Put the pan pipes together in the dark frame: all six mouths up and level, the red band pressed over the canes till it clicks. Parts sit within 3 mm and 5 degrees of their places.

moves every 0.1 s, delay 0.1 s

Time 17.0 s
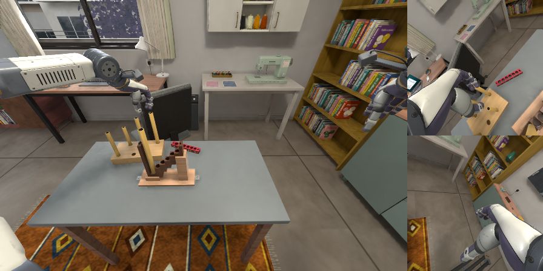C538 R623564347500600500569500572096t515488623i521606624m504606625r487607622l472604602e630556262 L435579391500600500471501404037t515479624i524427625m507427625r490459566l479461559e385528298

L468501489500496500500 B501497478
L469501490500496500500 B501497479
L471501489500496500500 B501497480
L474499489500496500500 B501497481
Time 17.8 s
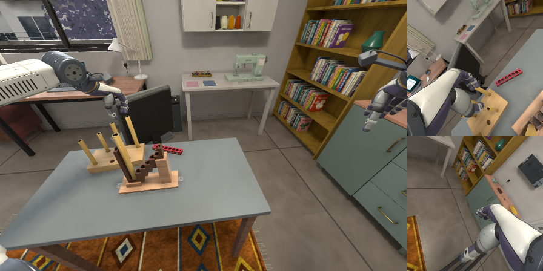C538 R623564347500600500569500572096t515488623i521606624m504606625r487607622l472604602e630556261 L413579383500600501482501402037t515479624i524427625m507427625r490459566l479461559e372537285

L486500494500498500500 B501499491
L489500496 B501499493
L493500498 B500499494
L496500498500499500500
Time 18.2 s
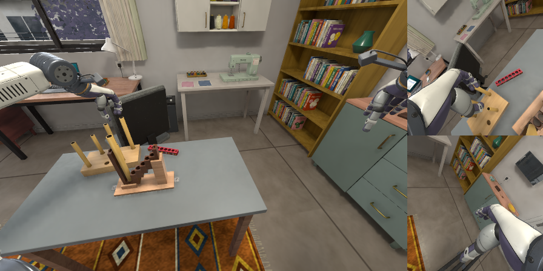C538 R623564347500600500569500572096t515488623i521606624m504606625r487607622l472604602e630556260 L408580381500600501484501401037t515479624i524427625m507427625r490459566l479461559e370542282

hold
L500500499
hold
hold
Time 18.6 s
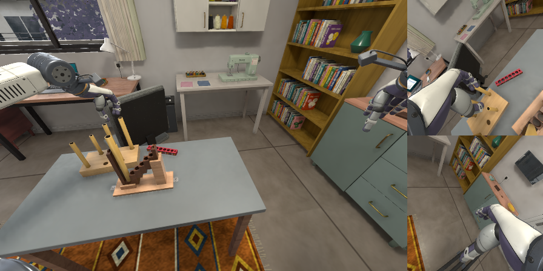C538 R623564347500600500569500572096t515488623i521606624m504606625r487607622l472604602e631556261 L408580380500600501485501401037t515479624i524427625m507427625r490459566l479461559e370542282

hold
L499501504
L497503509
L494507518
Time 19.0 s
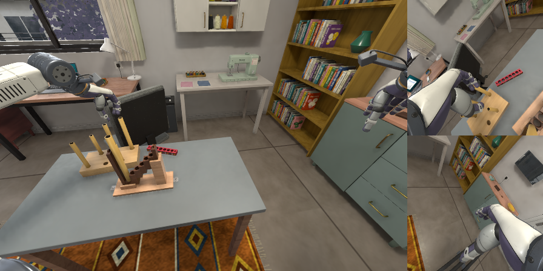C538 R623564347500600500569500572096t515488623i521606624m504606625r487607622l472604602e630556261 L408580381500600501485501401037t515479624i524427625m507427625r490459566l479461559e370542282

L492510526
L489513535
L488515540
L489517537
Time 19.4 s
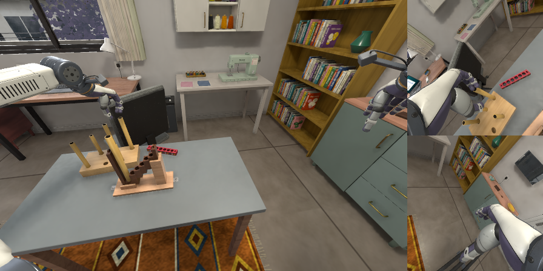C538 R623564347500600500569500572096t515488623i521606624m504606625r487607622l472604602e630556261 L404584392500600500485500401037t515479624i524427625m507427625r490459566l479461559e374537288

L490518530
L493515519
L496511511
hold
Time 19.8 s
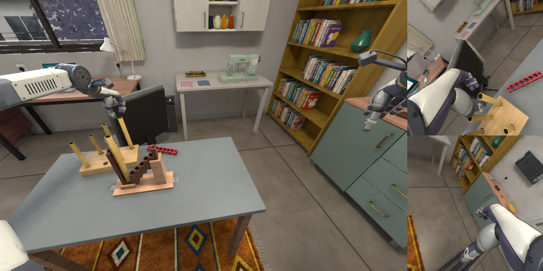C538 R623564347500600500569500572096t515488623i521606624m504606625r487607622l472604602e630556260 L401591403500600500485500401037t515479624i524427625m507427625r490459566l479461559e382537299

hold
L500500500
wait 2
L500504500t500495500i500504500m500505500
L499509499
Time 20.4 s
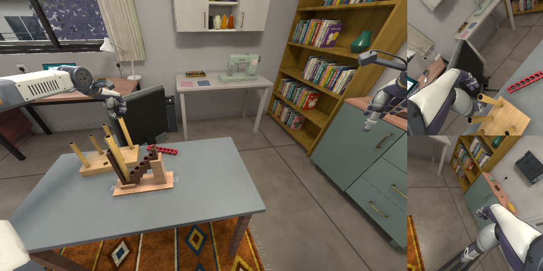C538 R623564347500600500569500572096t515488623i521606624m504606625r487607622l472604602e630556261 L401591404500600501485501401037t515479624i524427625m507427625r490459566l479461559e382537299

L499518499t500495500i500504500m500505500
L499523499t500496500i500504500m500505500
L500521500t500496500i500504500m500505500
L500515500t500496500i500504500m500505500
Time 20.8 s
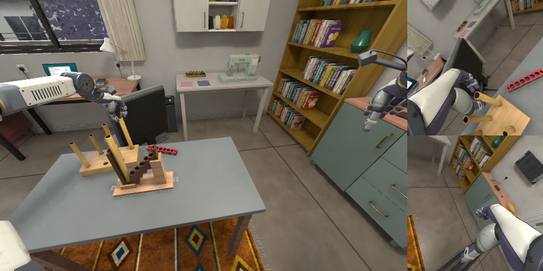C538 R623564347500600500569500572096t515488623i521606624m504606625r487607622l472604602e630556261 L400598403500600501485501401024t515473624i524433625m507434625r490459566l479461559e382539299

L500507500t500496500i500504500m500505500
Lt500496500i500504500m500505500
Lt500495500i500504500m500505500
Lt500501500i500504500m500499500
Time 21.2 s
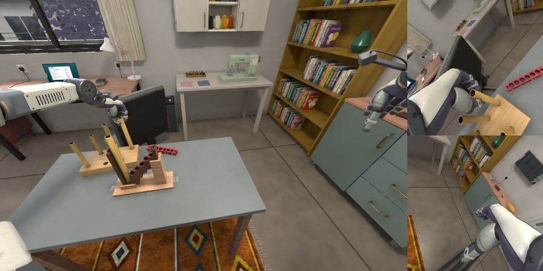C538 R623564347500600500569500572096t515488623i521606624m504606625r487607622l472604602e630556261 L400601403500600501485501401016t515469625i524437625m507439626r490459566l479461559e381540300

Li500505500m500499499
Lt500495499i500501500m500503499
Lt501487497i499502499m499507498r500500499l500500499
Lt501486496r500500497l500500497
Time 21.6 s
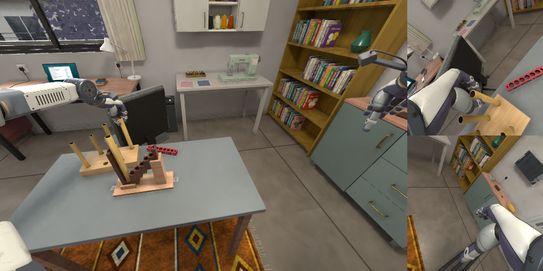C538 R623564347500600500569500572096t515488623i521606624m504606625r487607622l472604602e630556261 L400601403500600501485501401015t515470625i524441626m507439625r490459566l479461559e381540300

Lt501486496i499504498m499507497l501500497
Li499505498m500508497r500500497
Li499506498r500500497l501499497
L500497500
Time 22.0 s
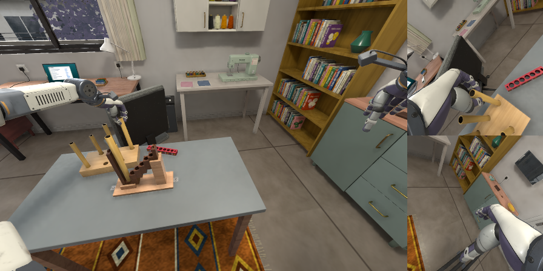C538 R623564347500600500569500572096t515488623i521606624m504606625r487607622l472604602e630556261 L400601403500600501485501401013t515467624i524440625m506439626r490459563l479461557e381540300

L500492500r500500497l500500498
L501484500i499505499r500500497l500500498
L501476500
L503468497
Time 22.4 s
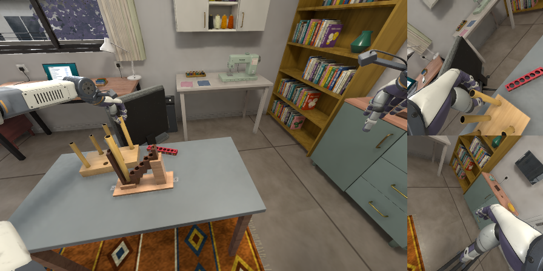C538 R623564347500600500569500572096t515488623i521606624m504606625r487607622l472604602e631556260 L400598403500600501485501401013t515468624i524440625m506439626r491459559l479461553e381539299

L505463491r499499498l500499499
L511463481
L517468468
L523476457t500487496r500499499l500499499
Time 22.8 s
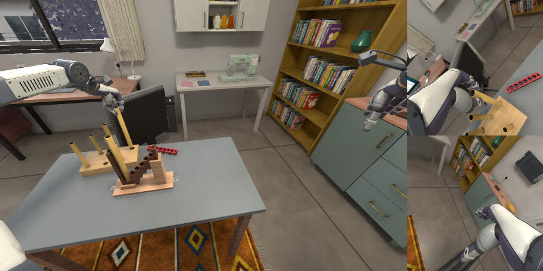C538 R623564347500600500569500572096t515488623i521606624m504606625r487607622l472604602e630556260 L402585400500600501485501401013t515468624i524440625m506439626r490459557l479460552e380535295

L525486451t500486496i499506498m499509496e478512470
L526494450t500484495m499510496r500498499
L527500449t501482494i499507497m500511495
L525502452
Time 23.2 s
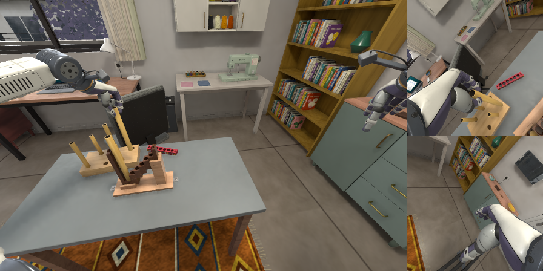C538 R623564347500600500569500572096t515488623i521606624m504606625r487607622l472604602e630556261 L413578380500600501485501401012t515467624i524441625m506440626r490457556l478459551e370540281

L522503456
L517503466
L511503477
L506502488
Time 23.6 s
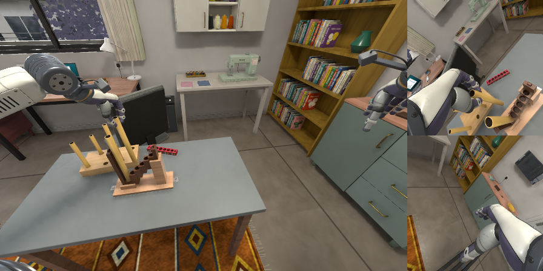C538 R623564347500600500569500572096t515488623i521606624m504606625r487607622l472604602e630556261 L421578365500600502485502401012t515467624i524441625m507440626r490457556l478459551e367548276

hold
L501500499
hold
hold
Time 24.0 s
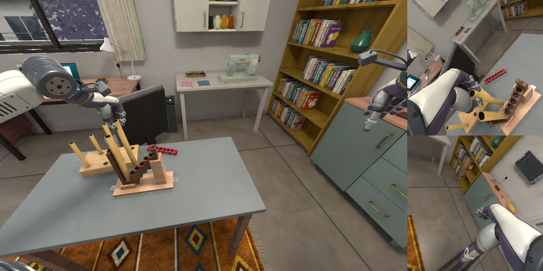C538 R623564347500600500569500572096t515488623i521606624m504606625r487607622l472604602e630556261 L422579362500600501485501401012t515467624i524441625m507440626r490457556l478459551e366550275

L501501496
L502501491500500501500
L504502483501500502500
L504503478501500503500
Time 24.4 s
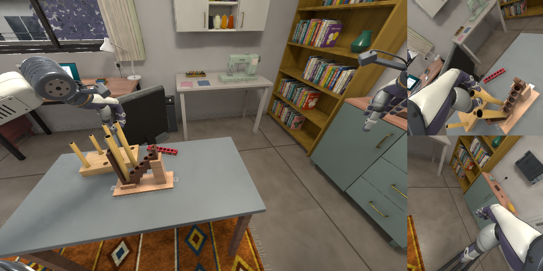C538 R623564347500600500569500572096t515488623i521606624m504606625r487607622l472604602e630556261 L423579359499600501485501401012t515467624i524441625m507440626r490457556l478459551e366551275

L504503480501500503500
L503502486
L502501493
hold
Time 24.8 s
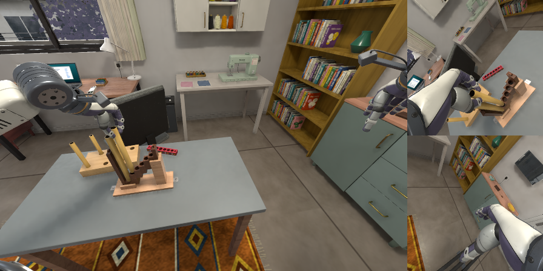C538 R623564347500600500569500572096t515488623i521606624m504606625r487607622l472604602e630556261 L424580353496600502485502401012t515467624i524441625m507440626r490457556l478459551e365557273

hold
hold
L500501500
L500502499
L500503499
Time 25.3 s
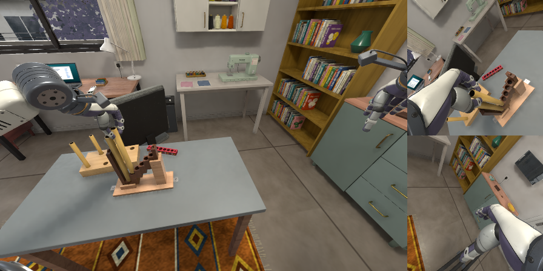C538 R623564347500600500569500572096t515488623i521606624m504606625r487607622l472604602e630556261 L424580352496600502485501401012t515467624i524441625m507440626r490457556l478459551e364558273

L499504499
L499505500
L500506500t501483494i498505498m499512494
L500506500
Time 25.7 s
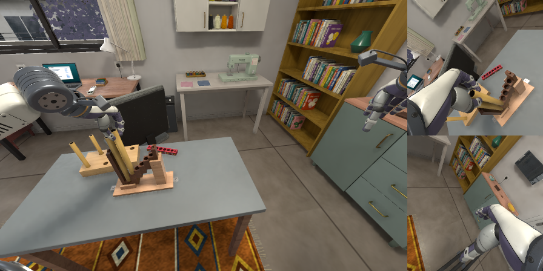C538 R623564347500600500569500572096t515488623i521606624m504606625r487607622l472604602e630556261 L424582352496600502485501401012t515467624i524441625m507440626r490457556l478459551e364559273

L500506500
L500506500
L500507500
L500507500
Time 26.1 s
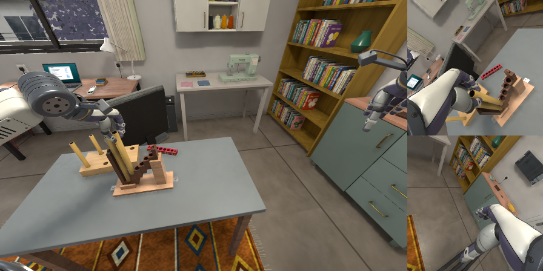C538 R623564347500600500569500572096t515488623i521606624m504606625r487607622l472604602e630556261 L424585352496600502485501401012t515468624i523441625m507440625r490457556l478459551e364561272

L500506500
L500506500
L500506500
L500505500
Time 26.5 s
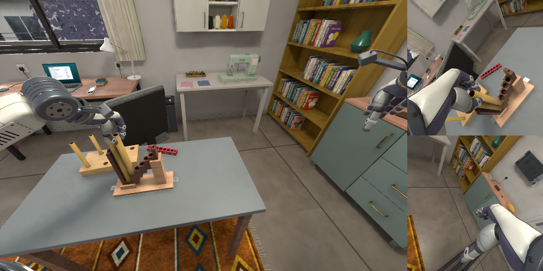C538 R623564347500600500569500572096t515488623i521606624m504606625r487607622l472604602e630556261 L424587352496600502485501401012t515468624i523441625m507440625r490457556l478459551e364562272

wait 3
Lt500491498i500503500m499506498
Lt500499500i500501500m500501500
Lt500502500i500498500m500498500
Lt500504500i500495500m501496500
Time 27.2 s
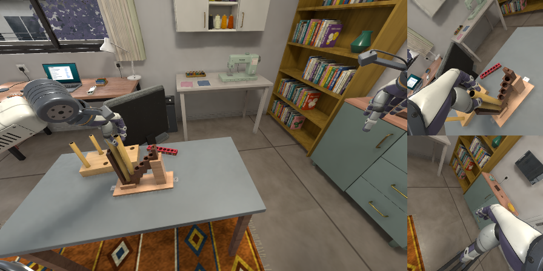C538 R623564347500600500569500572096t515488623i521606624m504606625r487607622l472604602e630556261 L424588352496600502485501401014t515469625i524440625m506440626r490457556l478459551e364563272

Lt500510499i500488500m500488499r500501502l500501501
Lt500510499i500489500m500488499r500504503l501503503
Lt500506500i500493500m499493500r500501505l501502505
Lr500501503
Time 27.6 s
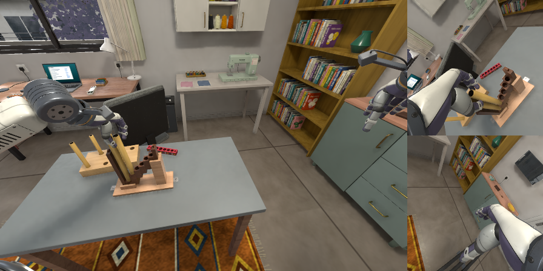C538 R623564347500600500569500572096t515488623i521606624m504606625r487607622l472604602e630556261 L424588352496600502485501401033t515477624i524430625m507429625r490459558l478460552e364563272

Lr500499505l500500502
Ll500499503
L500497500
L500491500r500500502l500500502
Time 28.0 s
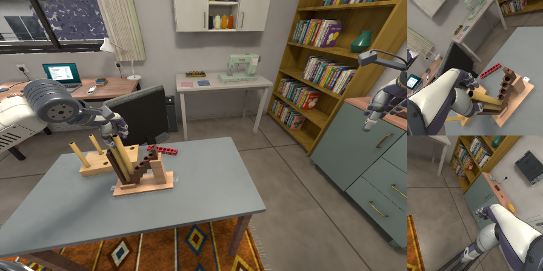C538 R623564347500600500569500572096t515488623i521606624m504606625r487607622l472604602e630556261 L424588352496600502485501401037t515479625i524428625m506427625r490459563l478461557e364563272

L500480501l500500501
L498467502r500501501
L490463510r500501501l501500501
L478467523
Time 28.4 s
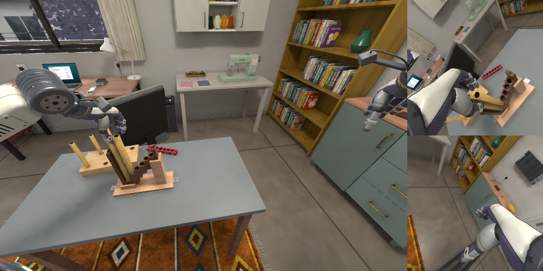C538 R623564347500600500569500572096t515488623i521606624m504606625r487607622l472604602e630556261 L424581352496600502485501401037t515479625i524428625m506427625r490459565l478460559e364558273

L467481535499500499500
L462496540
L461510541
L462519540500500499500e504493509
